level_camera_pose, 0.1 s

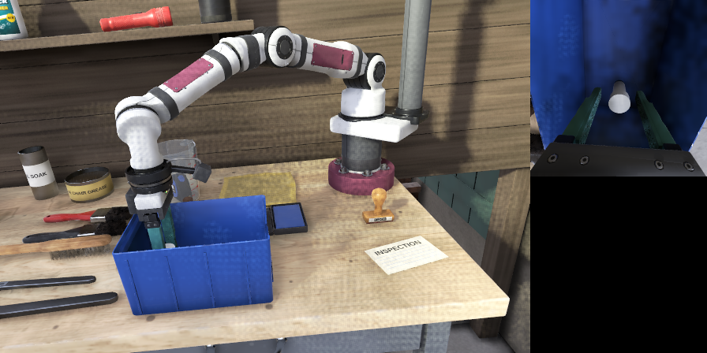R -196 369 520, 0 100 0, 5 0 -100, 56. Camera 426, -3 40 91, 100 8 0
R451592380500600500505500400056

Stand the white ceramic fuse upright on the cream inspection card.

R451595380500600500505500400052
